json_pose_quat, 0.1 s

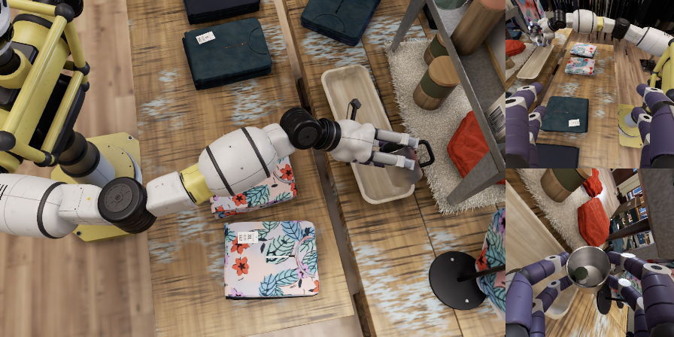R 1202 24 173, 84 19 -51, 54 -29 79, 76, tips 30 -54 233, 29 47 233, -29 48 234, -29 -52 234. L 411 427 405, 38 -69 -61, -87 -49 1, 202, tips 29 117 235, 29 -117 234, -29 -117 234, -29 117 234. Camera 922 -528 1287, -10 35 -93, 98 21 -2
{"right": {"position": [1.202, 0.024, 0.173], "rotation": [0.226, 0.670, 0.554, 0.441], "gripper": 0.076, "thumb": [0.030, -0.054, 0.233], "index": [0.029, 0.047, 0.233], "middle": [-0.029, 0.048, 0.234], "ring": [-0.029, -0.052, 0.234]}, "left": {"position": [0.411, 0.427, 0.405], "rotation": [0.226, 0.776, -0.453, 0.376], "gripper": 0.202, "thumb": [0.029, 0.117, 0.235], "index": [0.029, -0.117, 0.234], "middle": [-0.029, -0.117, 0.234], "ring": [-0.029, 0.117, 0.234]}}

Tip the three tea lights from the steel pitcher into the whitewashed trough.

{"right": {"position": [1.205, 0.024, 0.173], "rotation": [0.233, 0.666, 0.552, 0.445], "gripper": 0.061, "thumb": [0.029, -0.039, 0.230], "index": [0.029, 0.020, 0.226], "middle": [-0.029, 0.020, 0.226], "ring": [-0.029, -0.018, 0.225]}, "left": {"position": [0.410, 0.427, 0.405], "rotation": [0.227, 0.775, -0.453, 0.377]}}
